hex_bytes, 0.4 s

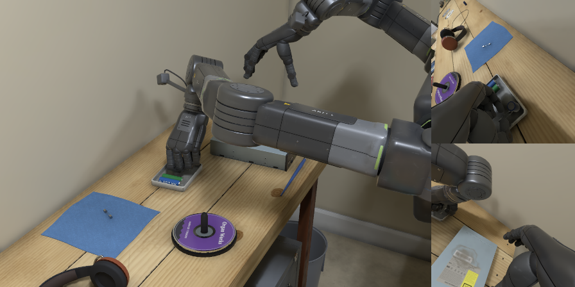R 134 485 1238, 0 100 0, -89 0 46, 96, tips 15 -12 123, 21 106 124, 4 106 125, -13 107 122, -28 104 102. L -64 656 1110, 10 98 17, 47 -19 86, 4, tips 18 -33 106, 18 -60 108, 6 -44 74, -10 -40 66, -22 -39 60. Camera 664, 0 47 88, 100 -1 0

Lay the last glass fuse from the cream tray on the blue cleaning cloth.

8008008008008008000008008008008008008008008008008008008008008008007FC7C4836800800800F64800800800800800800800800800800800800800800800
